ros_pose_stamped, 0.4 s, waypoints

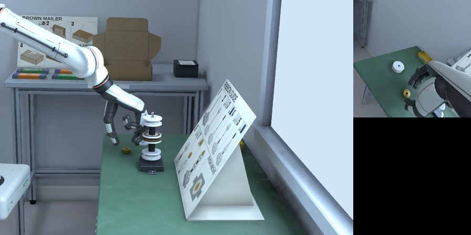R 518 68 49, -1 0 -100, 91 42 -1, 44, tips 22 38 175, 33 103 177, 9 103 177, -14 57 91, -30 55 82. Camera 697 -1702 621, -1 96 -27, 100 2 4
pose: {position: {x: 0.5178, y: 0.0681, z: 0.0487}, orientation: {x: -0.538, y: -0.843, z: 0.002, w: 0.003}}
gripper: {position: 0.0438}
thumb: {thumb_x: 0.0217, thumb_y: 0.0377, thumb_z: 0.1750}
index: {index_x: 0.0330, index_y: 0.1032, index_z: 0.1774}
middle: {middle_x: 0.0087, middle_y: 0.1025, middle_z: 0.1766}
ring: {ring_x: -0.0138, ring_y: 0.0566, ring_z: 0.0912}
little: {little_x: -0.0301, little_y: 0.0555, little_z: 0.0819}

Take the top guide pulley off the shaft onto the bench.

pose: {position: {x: 0.5549, y: 0.0271, z: 0.1966}, orientation: {x: -0.661, y: -0.750, z: 0.001, w: 0.002}}
gripper: {position: 0.0665}
thumb: {thumb_x: 0.0216, thumb_y: 0.0219, thumb_z: 0.1765}
index: {index_x: 0.0340, index_y: 0.1104, index_z: 0.1776}
middle: {middle_x: 0.0087, middle_y: 0.1102, middle_z: 0.1777}
ring: {ring_x: -0.0138, ring_y: 0.0567, ring_z: 0.0934}
little: {little_x: -0.0299, little_y: 0.0556, little_z: 0.0842}
